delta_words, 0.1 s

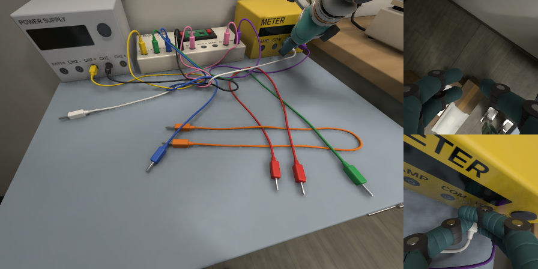R 238 195 458, 9 71 70, 71 -54 45, 0, tips 0 -6 143, 12 -5 141, -12 13 147. L -496 -6 148, -34 94 5, 66 19 72, 18, tips 0 18 146, 12 -18 147, -12 -17 147. Base. Head -15 52. Camera 234, 0 79 61, 100 0 0

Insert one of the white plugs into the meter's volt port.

R left 3 away 6 tipaway 1 tipright 2t500525484i500488492m500468483 L down 1 away 1 tipaway 0 close 1t500500500i500499500m500500500 B500500500 E501500
